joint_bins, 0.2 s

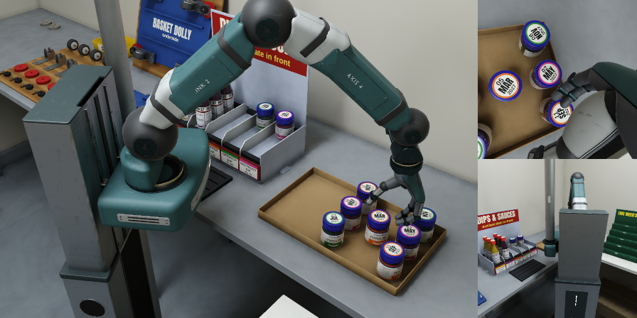R joints -5 39 95 41 7, 569 62 171, -53 3 -85, 85 -3 -53, 68, tips 15 5 124, 24 88 125, 6 88 125. Torso joints 742. Base. Camera 390 -868 963, -14 80 -58, 99 15 -3

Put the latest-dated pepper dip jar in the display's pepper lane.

140 136 123 121 166 182 128 128 128 128 128 128 128 128 128 128 128 128 128
